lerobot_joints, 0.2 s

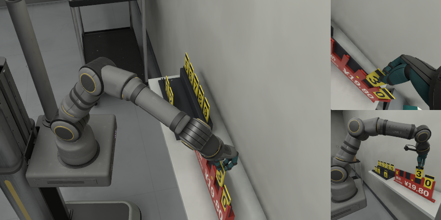R joints 12 24 -25 80 42 60 -64, 529 -188 203, -5 0 -100, 97 26 -4, 0, tips 13 32 105, 17 45 105, 4 44 104. Torso joints 527. Base. Camera 356 -789 1057, 1 70 -72, 100 -2 0
{"j1.pos": 12.4, "j2.pos": 24.0, "j3.pos": -24.9, "j4.pos": 79.8, "j5.pos": 41.5, "j6.pos": 60.1, "j7.pos": -63.8, "grip.pos": 0, "thumb_x.pos": 12.9, "thumb_y.pos": 32.0, "thumb_z.pos": 105.2, "index_x.pos": 17.1, "index_y.pos": 44.5, "index_z.pos": 104.7, "middle_x.pos": 4.2, "middle_y.pos": 44.1, "middle_z.pos": 104.2, "t1.pos": 527.2, "forward.pos": 0.0, "left.pos": 0.0, "turn_left.pos": 0.0}

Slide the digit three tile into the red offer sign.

{"j1.pos": 13.0, "j2.pos": 25.1, "j3.pos": -23.6, "j4.pos": 84.4, "j5.pos": 43.7, "j6.pos": 55.5, "j7.pos": -67.6, "grip.pos": 1, "thumb_x.pos": 13.1, "thumb_y.pos": 40.8, "thumb_z.pos": 102.5, "index_x.pos": 16.9, "index_y.pos": 39.9, "index_z.pos": 102.9, "middle_x.pos": 4.1, "middle_y.pos": 41.0, "middle_z.pos": 102.9, "t1.pos": 527.2, "forward.pos": -0.1, "left.pos": 0.0, "turn_left.pos": 0.0}
